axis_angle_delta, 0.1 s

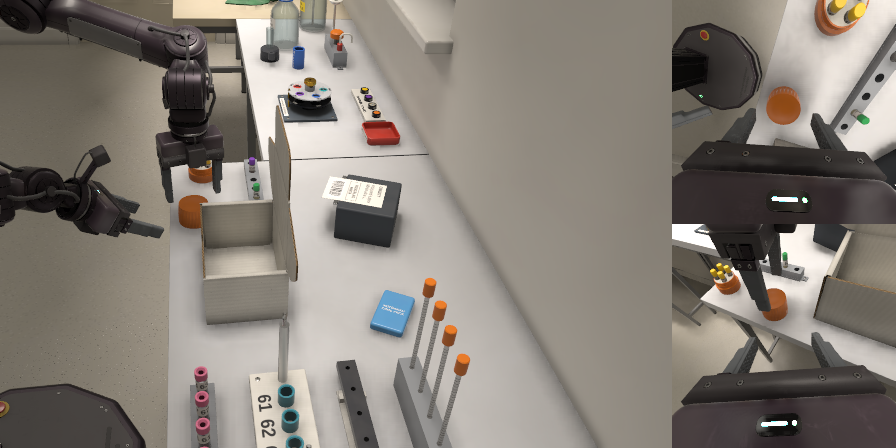R 314 93 62, 68 40 -62, 50 -86 0, 78. L 403 165 70, 0 0 -100, 96 27 0, 80. Base. Camera 427 -865 776, 19 77 -60, 98 -19 7

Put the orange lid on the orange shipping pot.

right position: 0.0 0.0 0.0; rotation: -0.36 -0.93 0.05 0.1
left position: -0.2 0.2 -2.9
base: 0.0 0.0 0.0
